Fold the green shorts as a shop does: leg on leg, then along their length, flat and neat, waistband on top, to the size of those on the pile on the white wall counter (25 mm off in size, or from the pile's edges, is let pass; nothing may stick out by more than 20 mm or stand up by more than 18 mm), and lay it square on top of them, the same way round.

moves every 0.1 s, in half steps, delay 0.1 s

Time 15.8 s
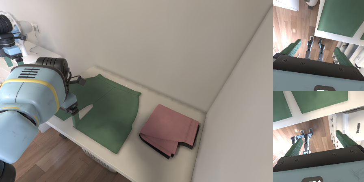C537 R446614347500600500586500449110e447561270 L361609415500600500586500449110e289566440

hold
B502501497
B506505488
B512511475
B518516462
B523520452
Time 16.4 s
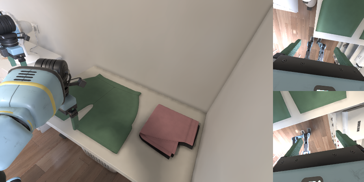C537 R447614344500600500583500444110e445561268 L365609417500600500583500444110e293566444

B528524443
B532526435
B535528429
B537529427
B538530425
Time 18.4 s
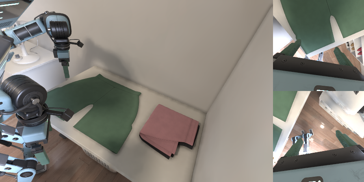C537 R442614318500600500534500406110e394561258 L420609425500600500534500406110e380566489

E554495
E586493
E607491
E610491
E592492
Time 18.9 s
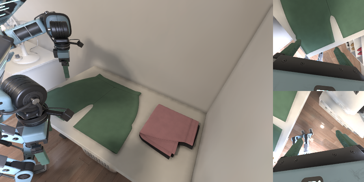C537 R442614318500600500534500406110e394561258 L420609425500600500534500406110e380566489

E559495
hold
hold
hold
hold
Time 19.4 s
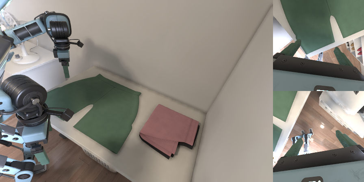C537 R442614318500600500534500406110e394561258 L420609425500600500534500406110e380566489

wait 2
L505504519502496496500
L509506541504490495494
L510510552505486493500
L511514559506484492496
L513518565507484490500
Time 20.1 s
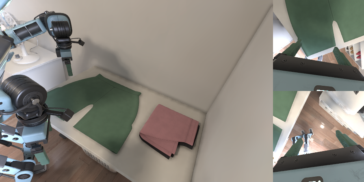C537 R442614318500600500534500406110e394561258 L421610430503600502539501408104e377567494

L516520568507482490495
L517526571508480491500
L518532573509480489495e471508531
L522534575510480487500
L524536576510478487495
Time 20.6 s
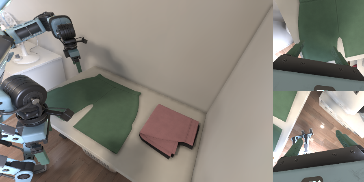C537 R442614318500600500534500406110e394561258 L426617451512599511556502417090e369570503

L526542575507478488500
L529544574507478488495
L531546570510478487500
L532548566510478487494
L532550562509480489500
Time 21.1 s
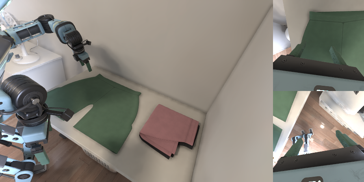C537 R442614318500600500534500406110e394561258 L433628471520595522572501431080e364576509

L534552558510484491494
L529556554509486493500
L527558549509488495496
L524556545509490495500
L524554541507490494496
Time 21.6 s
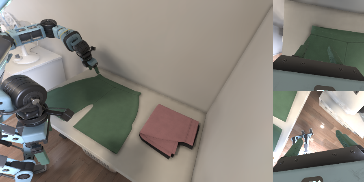C537 R442614318500600500534500406110e394561258 L442643487523591534582501443064e365584510

L520548535507490494500e509518495
L516540529506492496500
L509522515
L503508503501500498500
hold
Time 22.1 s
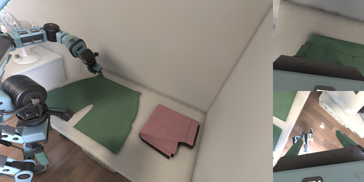C537 R443614318500600500534500406110e394561258 L447655495523589540586501450060e368589509

hold
hold
R501502498
R501504498502502501500
R500506496506506502500
R501510494507506503500
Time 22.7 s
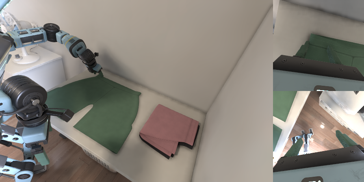C537 R443614318500600500533500406110e394561257 L447655495524588540586500449060e368589509

R501514492507508503500
R503518493510510502500
R502520494512510503500
R502524496513510506500e497540486
R500530500512510507500
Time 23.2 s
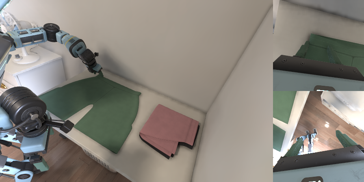C537 R443618316498600509526510404110e394571253 L447655495524588540586500449060e368589509

R500532504514510508500
R500536509516512509500
R500540515518510510500
R500542524519508511500
R500542535519506512500e514576502
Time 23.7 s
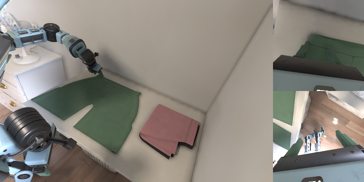C537 R443628318491597524515525404110e394587250 L447655495524588540586500449060e368589509

R499542543519504512500 L499500502
R498542556518502514500
R494542565518500514500e529580528
R491538577518496514500e534570537
R489532587516494513500e542572549
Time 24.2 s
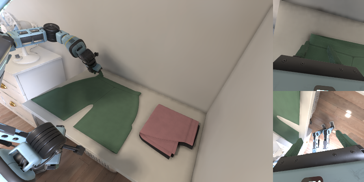C537 R442640331480589541507543410110e401609255 L447655496524588540586500449060e368589509

R485528596514490513500e546570559
R481522605512486512500e549562567
R474516611510484511500e554556578
R467508612509482510500e553546584
R461500614506478507500e554536591
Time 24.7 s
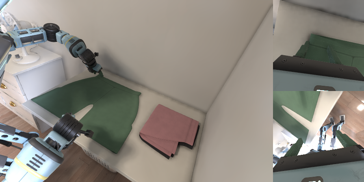C537 R437647359464580549510555417110e414628272 L447655496524588541586500449060e368589509

R455496614503476503500e553524599
R448492610502476501500e549514602
R442488608499474497500e548504606
R437488601497472497500e543494608
R432486592494472493500e536484609
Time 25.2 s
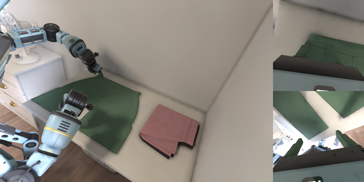C537 R424646390451578540527557423110e429633300 L447655496524588541586500449060e368590509

R429486583494474489500e530476607
R428488576493474486500e525470604
R428492565491476485500e517466601
R430494557490476483500e510460598
R434498548489478480500e505456594
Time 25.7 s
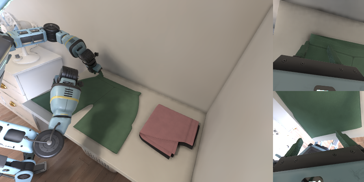C537 R404642412452585521552547429110e436626330 L447655496524588541586500449060e368589509

R439500539490480478500e499456587
R443504532492480479500e494456580
R449506526492482479500e491456572
R454508521492484479500e486460568
R460510517492486479500e485462561
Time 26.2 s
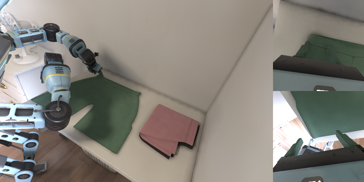C537 R388643423468595505573528438110e436614353 L447655496524588541586500449060e368589509

R466510514494488480500e483462554
R473510508495488482500e483468545
R478510506495490482500e483472539
R481510505496492485500e486474531
R485508504497494488500
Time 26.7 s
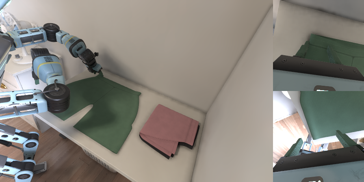C537 R379645426487599495584509446110e431605367 L447655496524588540586500449060e368589509

R489506504498496490500
R493504501499496493500
R496502500
hold
R500500500
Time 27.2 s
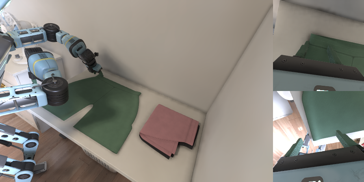C537 R376647427495600493586500449110e428602372 L447655496524588540586500449060e368589509

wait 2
R500508500498500499490 L500502500
R498516499498500499476 L500506500
R497522501 L500510500
R499524502502500501477 L500512500
R499526502 L498514499
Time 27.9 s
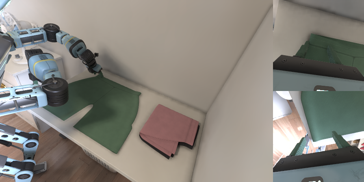C537 R376650427496600492586500449086e428603373 L447656496524588540586500449060e368590509

R500528500500500500488 L498514499
R500530500e498508499 L497514501
R498530499 L499512502
R500528500 L500512500
R500526500 L500512500
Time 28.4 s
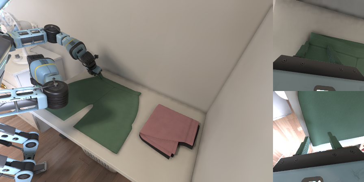C537 R375657427495600492586500449060e428606372 L446659496524588540586500449060e368591509

R500520500 L500510500
R500518500 L500508500
L500506500
R500502500
hold
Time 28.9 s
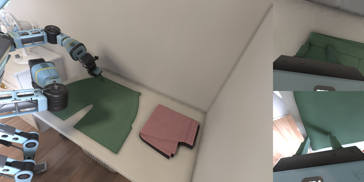C537 R375663427495600492586500449060e428609372 L447662496524588541586500449060e368593509

hold
R500504500 L498504499
R500506500 L498508499
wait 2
R503504499500500500493 L503506499499500502493
R505504498500500500490 L503506497499500502490
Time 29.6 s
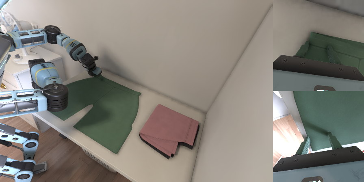C537 R375663427496600493586500449060e427610372 L446662496524588541586500449060e368593509

R506504496500500500490 L506506496500500500490
R506502496499500502490 L505506498500500500490
R506502496 L506506496499500502490
R506504496500500500495 L507506499499500502495
R506504496 L508506497
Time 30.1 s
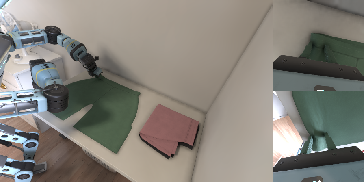C537 R377664427496600492586500449040e428610370 L448662495524588541586500449040e370593508

R506502496500500500494 L508506497500500500494
R508502497 L508506497
R508504497499500502494 L507506499500500500494
R506504496 L507506499
R506502496500500500494 L507506499500500500494
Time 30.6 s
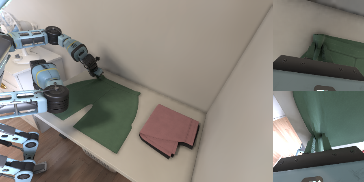C537 R378664426496600493586500450023e429609369 L449662494524588541586500449024e371593506

R506502496 L508506497
R506504496499500502494 L508506497500500500493
R506504496 L508506497
R509504495500500500495 L507506499498500499496
R509504495 L508506497
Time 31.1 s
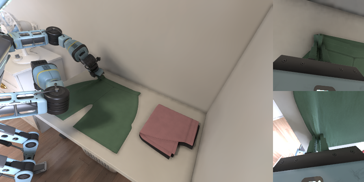C537 R380664425495600493586500450013e430609367 L451662493524588541586500450012e372593505

R506504496498500499494 L508506497500500500495
R505504498497500501494 L507506499500500500495
R503504497499500502495
R503504497500500500495
hold
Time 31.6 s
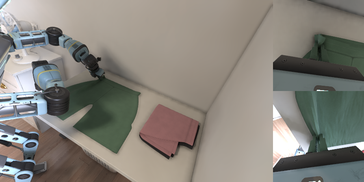C537 R381664424495600493586500450009e431609366 L452662492524588541586500450007e373594504

L504506502
hold
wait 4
R500488500 L502498501
R501472498 L502490501
R503460497 L504482500
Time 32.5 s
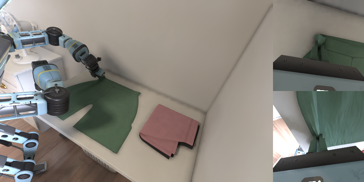C537 R381663424496600493586500450008e431609366 L452662492524588541586500450007e373593504

R506454496 L505474498500500500500
R512444492 L509468495
R520438489 L511466494
R526436485 L516466494
R531436483e515454476 L519464491
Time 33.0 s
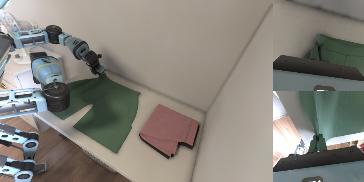C537 R384649422496600493586500450008e433602364 L454655491524588540586500449007e374590504

R537438481e515432470 L520466489
R540440478e517436461 L521466487
R541444476e516458459 L523470488
R542446474e511454459 L525472487
R543448475e508444456 L525470487
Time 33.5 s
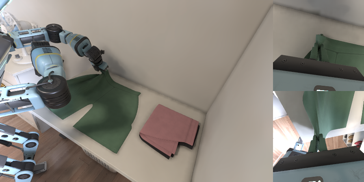C537 R394632417496600493587500450008e437588355 L459645488524588540586500450007e378587499

R543450477e508454457 L523472486
R543450477e505464459 L523472488e514484478
R545450476e501452452 L525474487
R546450474e500458454 L528472486
R547454472e498462455 L526478485
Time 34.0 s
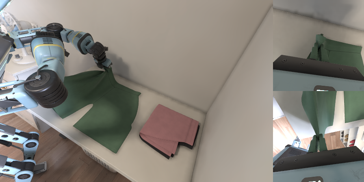C537 R405619411496600493587500450008e439574343 L465638485524588540586500450007e383583493

R551454472e494456454 L528472486
R554458471500502500500e495468456 L529478484
R557460468e492466453 L531478483
R561468465e492472453 L532484481
R560474467e496488459 L534486482
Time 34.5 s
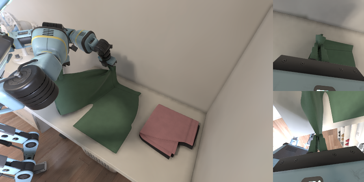C537 R421606402495600492586500449008e437565331 L474631480523589540586500450007e388581483

R556484467e495490465 L531490483
R551490472e492482468 L528494486
R545494476e495490472 L525496487
R535500480 L520500489
R526502485 L515502491
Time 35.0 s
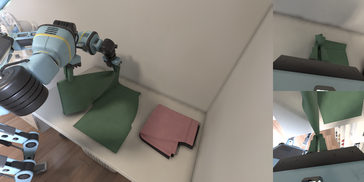C537 R436601393495600492586500449008e436561321 L482628476523589540586500450007e394582470

R515500491
hold
hold
hold
hold
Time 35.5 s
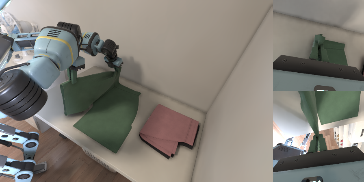C537 R440601391495600492586500449008e436562319 L484629474523589540586500450007e395583466

hold
hold
hold
hold
hold
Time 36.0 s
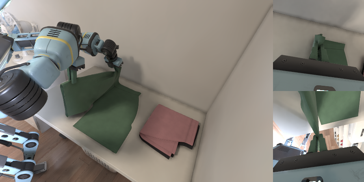C537 R439601391495600492586500449008e436562319 L484629474524588540586500450007e395583466

hold
hold
hold
hold
hold
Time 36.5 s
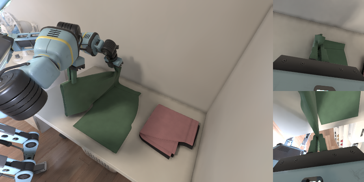C537 R439601391495600492586500449008e436562319 L484629474524588540586500450007e395583466

hold
hold
hold
hold
hold
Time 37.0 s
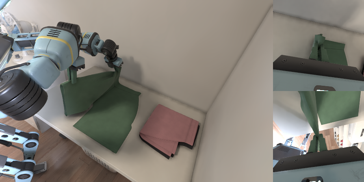C537 R439601391495600492586500449008e436562319 L484629474524588540586500450007e395583466

hold
hold
hold
R499500502
L499500502 B500499500
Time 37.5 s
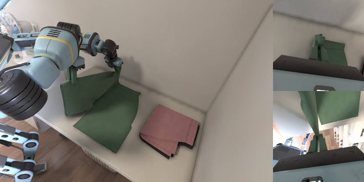C537 R439601391495600492586500449008e436562319 L484629474524588540586500450007e395583466

R497500503 L498500504 B501498500
R494500504 L496500505 B502497500
R493500506 L493500506 B502496500
R492498508 L492500509 B502495500
R491498507 L490500509 B503495500
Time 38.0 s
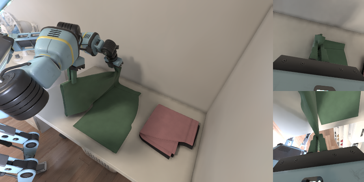C537 R439601391496600492586500449008e437562320 L484629474524588540586500449007e395583468

R488500508 L489500510 B504494500
R486500511 L488500512 B504493500
R486500512 L487500514 B504492499
R486498511 L486500513 B505492499
R484498513 L483500514 B506491500
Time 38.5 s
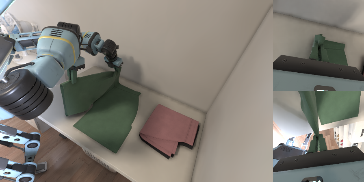C537 R439601391495600492586500449008e440561319 L484629475524588540586500449007e396582471

R483500514500498500500 L482500516 B506490500
R482500516 L481500518 B506490500
R480500515 L480500515 B506489499
R479500517 L479500517 B506488499
R479500517e495490517 L479500519 B507488500
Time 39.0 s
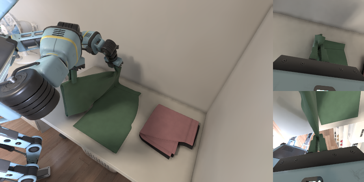C537 R439601391496600492587500450008e445560319 L484629475524588540586500449007e397580475

R479498519e495490517 L478500521 B508488500
R475498522e496492520 L477500523500498500500 B508487499
R476500520e496494520 L475500522 B508487499
R477500518e495494522 L474500519 B508486500
R476500520 L475500522 B508486500
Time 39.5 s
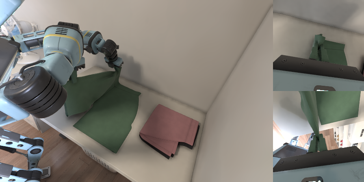C537 R440601392496600492586500450008e450558319 L484629475524588540587500450007e399579479

R475500522 L475500524 B508486499
R473500523 L473502523 B508486499
R473498523 L473500523 B508485500
R474498521 L473500523 B509485500
R474500521 L475500524 B509485499
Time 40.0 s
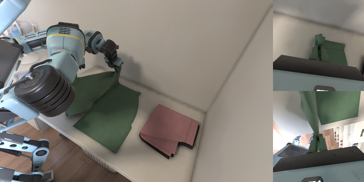C537 R439601392496600492586500450008e455557320 L484629475524588540586500450007e399579481

R475500522 L475500524 B508486499
R475500524 L473500523 B508486500
R474498521 L473498523 B509486500
R474498521500498500500 L475500524 B509485499
R478500521e488490523 L475500522 B508485499
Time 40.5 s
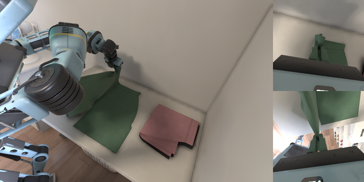C537 R439601392496600492586500449008e460556321 L484629475524588540586500450007e399579482

R476500520 L475500522 B508486499
R474498520 L474498521500498500500 B508487500
R476500520 L475502522 B507487500
R479500519 L478502521 B507488500
R480500517 L479500519 B507488499
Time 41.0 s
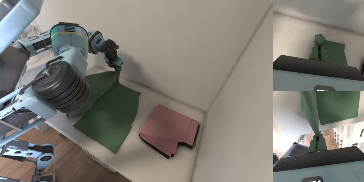C537 R440601392496600492587500450008e464554322 L484629475523588540587500450007e399579481

R479500519 L479498519 B507488499
R480500517 L480500517 B507489500
R480498516 L480500516 B506490500
R482498516 L482500516 B506490499
R483500515 L482500516 B505490499
